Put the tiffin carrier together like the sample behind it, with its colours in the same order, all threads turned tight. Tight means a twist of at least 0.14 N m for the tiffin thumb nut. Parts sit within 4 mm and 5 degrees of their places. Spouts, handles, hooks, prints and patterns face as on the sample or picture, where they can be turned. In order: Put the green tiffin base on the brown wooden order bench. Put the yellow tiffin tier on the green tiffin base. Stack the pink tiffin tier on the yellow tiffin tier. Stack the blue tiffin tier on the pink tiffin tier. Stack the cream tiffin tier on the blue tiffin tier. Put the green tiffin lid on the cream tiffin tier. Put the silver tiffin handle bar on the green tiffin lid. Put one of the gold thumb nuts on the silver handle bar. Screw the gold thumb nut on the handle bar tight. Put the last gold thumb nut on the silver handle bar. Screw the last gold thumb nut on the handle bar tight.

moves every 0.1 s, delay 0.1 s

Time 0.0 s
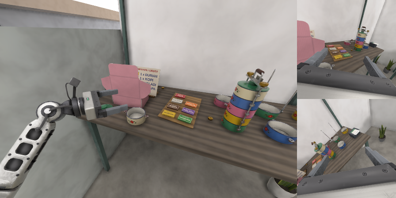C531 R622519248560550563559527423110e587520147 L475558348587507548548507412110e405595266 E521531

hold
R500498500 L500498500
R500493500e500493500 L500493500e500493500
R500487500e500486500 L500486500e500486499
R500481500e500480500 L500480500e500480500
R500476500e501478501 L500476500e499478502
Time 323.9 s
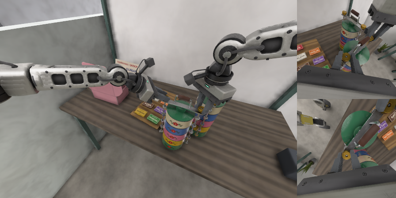C542 R550580322500600500482500598024e602498280 L521578339580557517521500402024e412535300 E500542

R500500500500553500500e495492499
R500500500500553500500e499499500
R501500500500553500500e501501500
R501500500500552500500e500500500
R501500500500552500500e501501500
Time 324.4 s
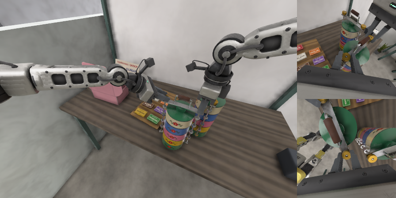C542 R550580322500600500572500569024e601496280 L521578339580557517521500402024e412535300 E500542

R500500500500553500500
R500500500500550500500e499498499
R500500500500537500500e503504500
R501500500500524500500
R501500500500519500500
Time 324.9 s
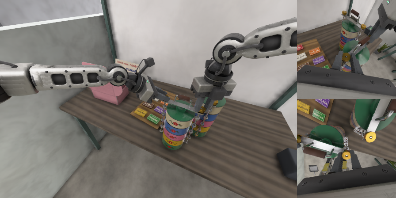C542 R550580322500600500600500500024e601497280 L521578339580557517521500402024e412535300 E500542

R500500500501518500500
R500500500501517500500
R500500500500520500500e501501500
R500500500500533500500e504505501
R500500500500546500500
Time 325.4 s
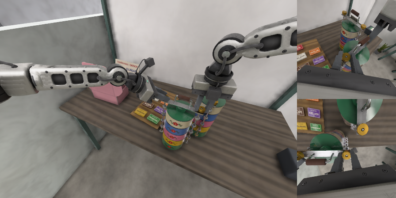C542 R550580322500600500591500459024e601496279 L520578339580558517521500402024e412535300 E500542

R500500500500551500500e501501500
R500500500500549500500
R500500500500537500500e500499499
R500500500500525500500
R500500500500519500500e503502500
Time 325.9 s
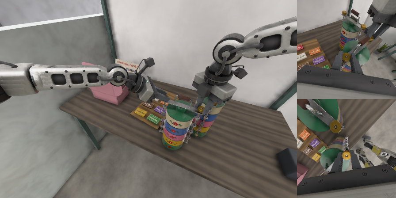C542 R550580322500600500538500408024e600495279 L520578339580558517521500402024e412535300 E500542

R500500500500517500500e504505501
R500500500500517500500
R500500500500521500500
R500500500500533500500e497495499
R500500500501540500500
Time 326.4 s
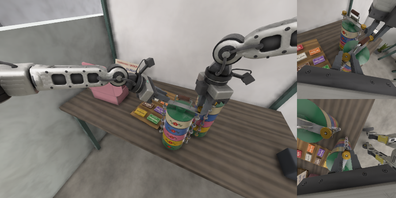C542 R550580322500600500489500401024e600495279 L520578339580558517521500402024e412535300 E500542

R500500500501527500500
R500500500500510500500
hold
hold
R500500500500500500511
hold
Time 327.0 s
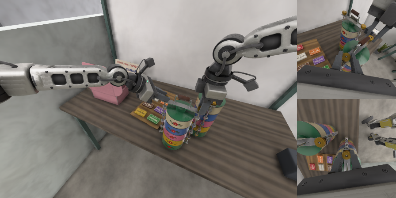C542 R550580322500600500473500404024e599494279 L520578339580558517521500402024e412535300 E500542

hold
hold
R500500500500495500500
R500500500500476500500
R500500500500457500500e508510501
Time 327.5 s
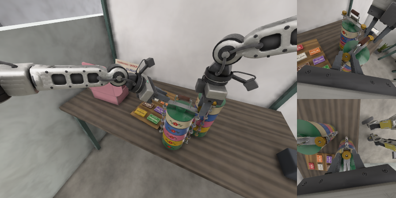C542 R550580322500600500496500400035e599494279 L520578339580558517521500402024e412535300 E500542

R500500500500449500500
R500500500500448500500
R500500500500447500500e507511501
R500500500500447500500
R500500500500447500500
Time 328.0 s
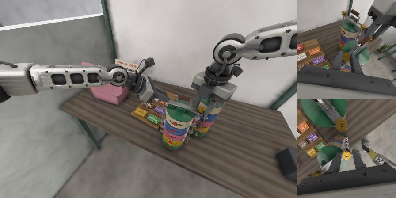C542 R550580322500600500581500441035e603500280 L520578339580558517521500402024e412535300 E500542

R500500500501447500500e506509501
R500500499500448500500
R500500499500448500500
R500500500500447500500e504509501
R500500500500447500500
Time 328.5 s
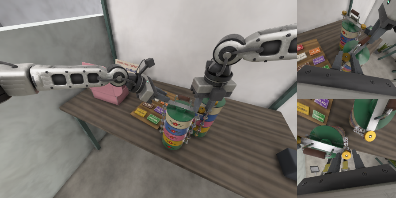C542 R550581322500600500597500525035e605505281 L521578339580558517521500402024e412535300 E500542

R501500500500448500500e501500499
R500500500500448500500
R499500500500447500500
R500500500500447500500
R500499500500447500500e500498499
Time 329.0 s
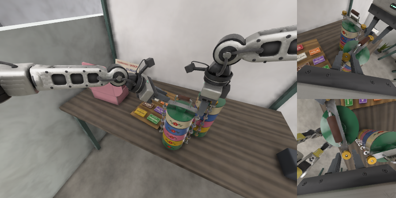C542 R550580322500600500524500597035e606505281 L520578339580558517521500402024e412535300 E500542

R500500500500447500500
R500500500500447500500
R501500500500448500500e500498499
R500500500500448500500
R499500500500447500500
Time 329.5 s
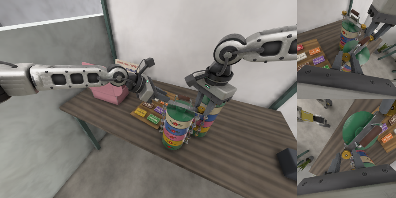C542 R550580322500600500440500580035e606505281 L520578339580558517521500402024e412535300 E500542

R500500499500447500500
R501500500500447500500e499497499
R500500500500447500500
R500499500500448500500
R500500500500448500500
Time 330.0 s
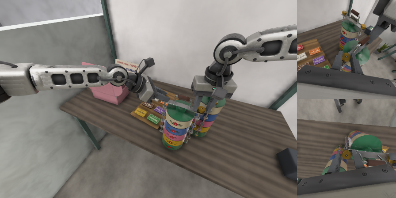C542 R550580322500600500400500495035e606505280 L521578339580558517521500402024e412535300 E500542

R500500500500452500500e503507501
R500500500500471500500
R500500500500490500500
R500500500
hold
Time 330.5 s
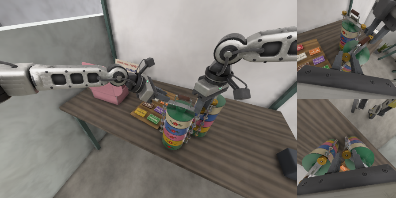C542 R550580322500600500413499451035e607507281 L520578339580558517521500402024e412535300 E500542

R500500499500500499482
hold
Re499496499
hold
R500500500500506500500e498494499
R500500500500526500493
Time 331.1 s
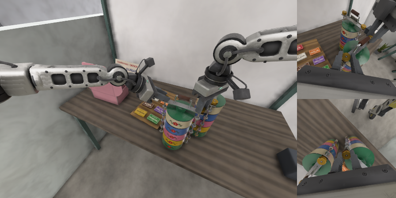C542 R550580322500600500411500454024e606505281 L520578339580558517521500402024e412535300 E500542

R500500500500546500500
R500500500500554500500
R500500500500556500500
R500500500500556500500e497494499
R500500500500556500500
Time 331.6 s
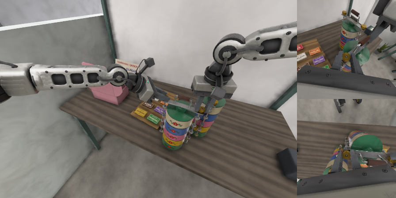C542 R550580322500600500411500546024e603500280 L520578339580558517521500402024e412535300 E500542

R500500500500556500500e498495499
R500500500500557500500
R500500500500557500500
R500500500500556500500
R500500500500556500500e497495499
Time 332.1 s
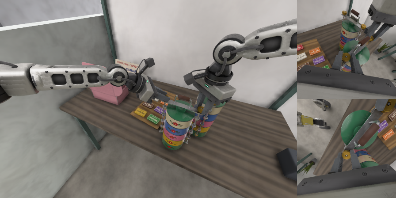C542 R550581322500600500495500600024e600496279 L521578339580558517521500402024e412535300 E500542

R500500500500556500500e503504500
R500500500500556500500e502503500
R500500500500556500500e502503500
R500500500500557500500
R501500500500552500500e500499500
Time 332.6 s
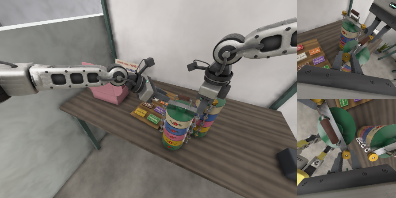C542 R550580322500600500577500563024e600496279 L521578339580558517521500402024e412535300 E500542

R500500500500532500500
hold
hold
R500500500500500500500 L500500500
hold
hold
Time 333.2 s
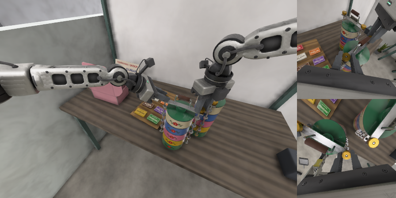C542 R550581322500600500595500530025e601496279 L521578339580557517521500402024e412535300 E500542

hold
hold
R500500500500500500511 L500500500500500500512
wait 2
L500500500
R500496499 L498497499
R500485499 L491490498
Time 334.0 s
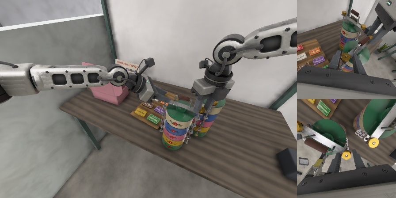C542 R550580322500600500595500530036e601496279 L520578339580558517521500402036e411535300 E500542

R501474495 L483482495
R504471482 L474475491
R507475467 L468475485
R510484455e525499467 L464481479
R512492451e527506466 L464488475
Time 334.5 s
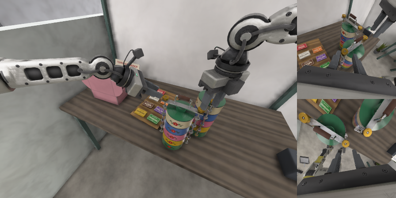C542 R553568309500600500595500530036e608492267 L506567333580557518522500402036e398531291 E500542

R511495455e524509468 L467491477
R509496462 L473493481
R507497471 L480495486
R505498481 L487497491
R502500491 L494499496
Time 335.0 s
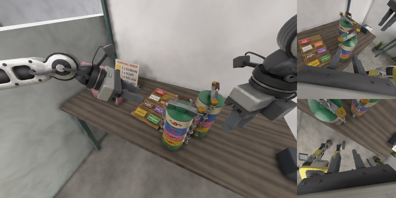C542 R557566292500600501595500530036e618497253 L493563324580557518522500402036e386531279 E500542

hold
R500500501
hold
hold
hold
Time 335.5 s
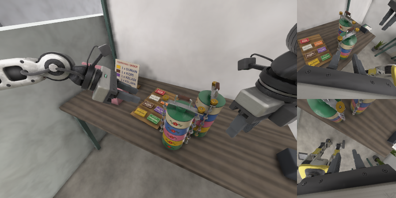C542 R557566290500600500595500530036e618497253 L492563323580557517521500402036e385531278 E500542

hold
hold
hold
hold
hold
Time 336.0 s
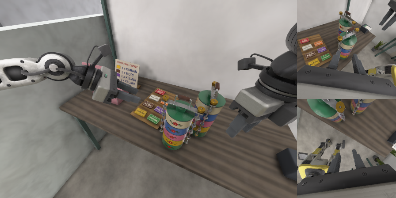C542 R557566290500600500595500530036e618497253 L492563324580558517521500402036e385531278 E500542

hold
hold
hold
hold
hold
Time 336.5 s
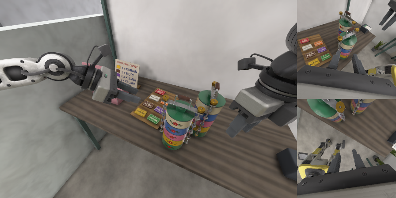C542 R557566290500600500595500530036e618497253 L492563324580558517521500402036e385531278 E500542

done
